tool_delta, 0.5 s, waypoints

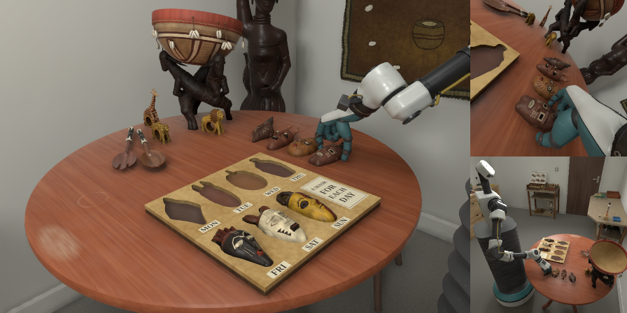R 230 419 905, -2 100 2, -60 -3 80, 40, tips 14 9 124, 15 84 126, 7 44 74, -10 41 66, -21 39 59. Base. Camera 436, -2 42 91, 100 4 0

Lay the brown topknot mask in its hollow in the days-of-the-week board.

R500500504500500500499t501501500i500500500m500500500r500500500l500500500 B500500500
